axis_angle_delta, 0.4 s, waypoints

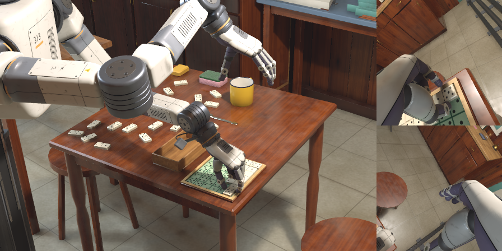R 625 17 375, 0 0 -100, 100 0 0, 96, tips 15 -12 123, 21 106 124, 4 106 125, -13 107 122, -28 104 102. L 583 39 26, 10 -4 -99, -90 42 -11, 17, tips 15 -24 124, 15 -70 126, 7 -44 68, -10 -41 60, -22 -41 54. Base. Camera 687 -1289 983, -14 86 -49, 99 13 -5

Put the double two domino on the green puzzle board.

left position: 0.1 0.0 0.1; gripper: 1.9; thumb: 0.0 0.1 0.0; index: 0.0 -0.1 0.0; middle: -0.1 0.0 0.5; ring: 0.0 0.1 0.4; little: 0.0 0.0 0.3
base: 0.0 0.0 0.0
